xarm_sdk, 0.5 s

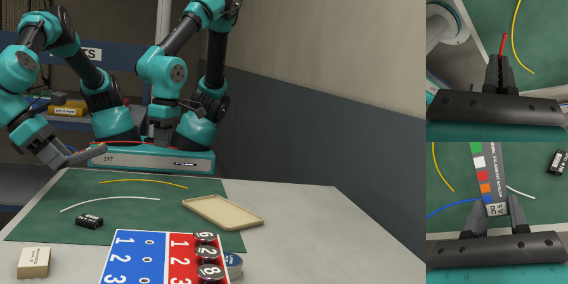R 765 -197 93, -1 72 -69, 100 0 -1, 34. L 569 25 104, 1 0 -100, 87 -49 1, 3. Camera 1673 12 347, -97 13 -20, 11 99 10
right.set_servo_cartesian([764.6, -197.0, 92.9, -179.0, -46.2, 89.3])
right.set_gripper_position(310)
left.set_servo_cartesian([569.4, 25.0, 104.1, 179.6, 0.0, 60.9])
left.set_gripper_position(28)

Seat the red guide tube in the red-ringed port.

right.set_servo_cartesian([764.5, -196.8, 93.1, -179.0, -46.3, 89.3])
right.set_gripper_position(0)
left.set_servo_cartesian([635.5, -87.5, 139.8, 170.0, 4.2, 20.8])
left.set_gripper_position(3)
